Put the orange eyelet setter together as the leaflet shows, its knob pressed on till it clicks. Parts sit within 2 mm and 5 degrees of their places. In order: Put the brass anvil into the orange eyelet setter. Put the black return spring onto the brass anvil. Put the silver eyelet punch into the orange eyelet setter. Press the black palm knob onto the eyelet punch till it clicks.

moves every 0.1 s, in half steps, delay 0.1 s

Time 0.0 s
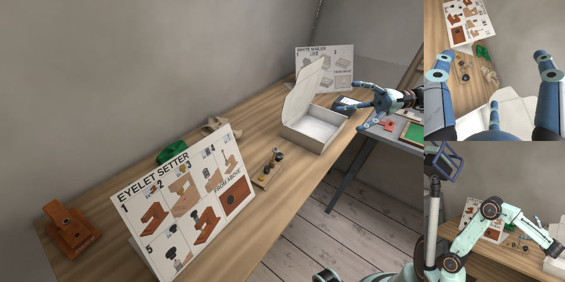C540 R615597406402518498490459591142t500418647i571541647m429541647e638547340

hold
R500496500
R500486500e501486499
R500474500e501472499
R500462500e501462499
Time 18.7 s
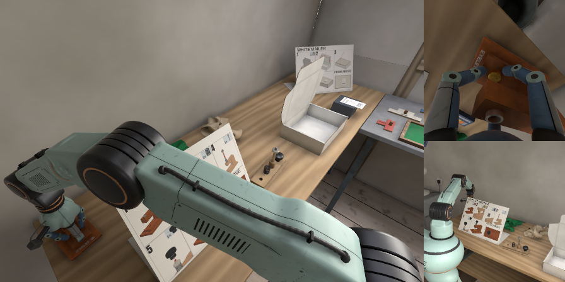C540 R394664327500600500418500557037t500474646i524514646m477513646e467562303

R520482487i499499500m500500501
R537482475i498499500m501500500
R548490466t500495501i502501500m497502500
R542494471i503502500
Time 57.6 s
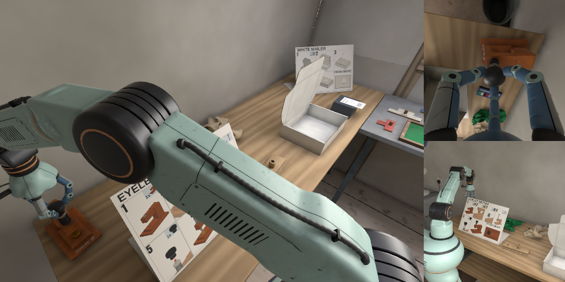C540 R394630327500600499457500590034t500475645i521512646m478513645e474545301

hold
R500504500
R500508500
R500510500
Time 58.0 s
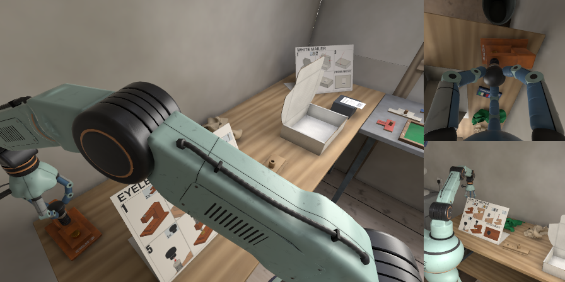C540 R394631327500600499457500590034t500475645i521512646m478513645e473546301

R500508500t500518492i478487487m522487488
Rt500506498i492495497m508495497
Rt500499500i501500500m499500500
Rt500497500i502501500m498501500
R500500500t500495500i504502500m496502500
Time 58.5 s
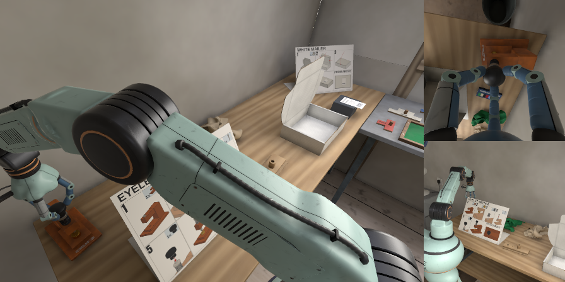C540 R394632327500600499457500590037t500473646i523513646m477513646e473546301

Rt500491500i508505500m493505500
Rm493504500
hold
hold
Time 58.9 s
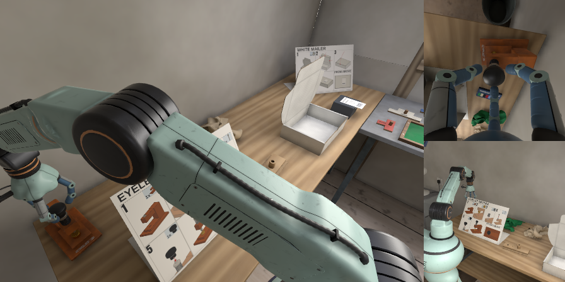C540 R394632327499600499457500590054t500465646i530517646m470517646e473546301

hold
R500496500
R500480500
R502462499
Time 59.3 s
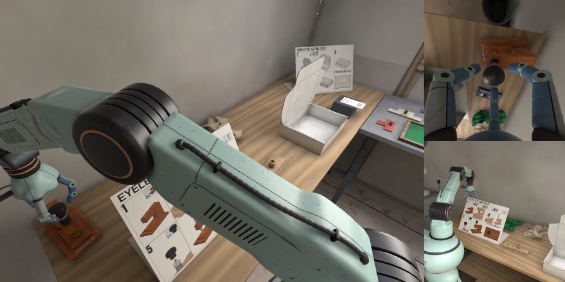C540 R394630327500600499457500590056t500464646i531518646m469518646e474545301

R513452494503500507500
R522450490507502517500
R534454488508502525500
R539464485510500528500
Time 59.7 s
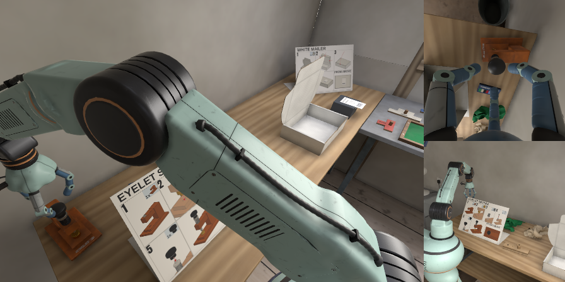C540 R398620326488599504458492590056t500464646i531518646m469518646e483530297

R544468485512500532500
R545468483512500532500
R539472485509500526500
R528480490508500518500
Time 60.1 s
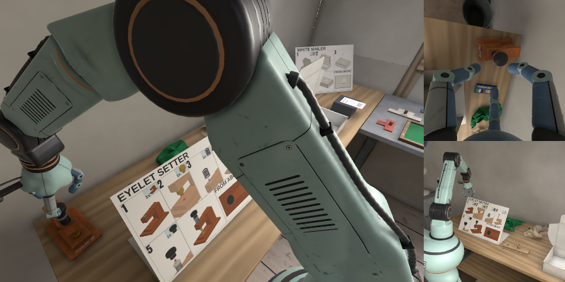C540 R406613322466593512462475589056t500464646i531518646m469518646e500513292

R514492496504500509500
R502498499
hold
hold
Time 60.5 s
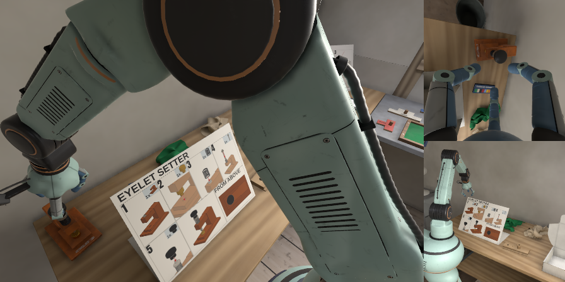C540 R408612322462591514463471588056t500464646i531518646m469518646e503510291

hold
hold
hold
hold
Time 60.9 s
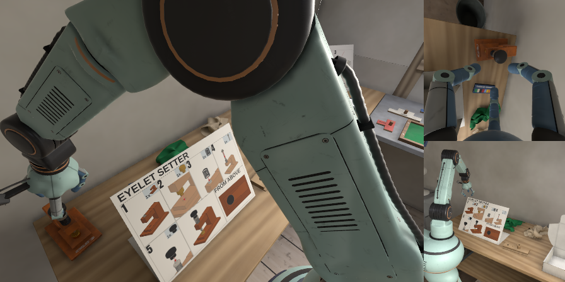C540 R408612322462592514463472588056t500464646i531518646m469518646e503510291

hold
hold
hold
hold
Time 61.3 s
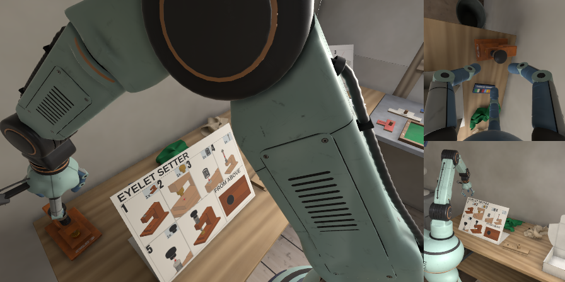C540 R408612322462592514463472588056t500464646i531518646m469518646e503510291

done
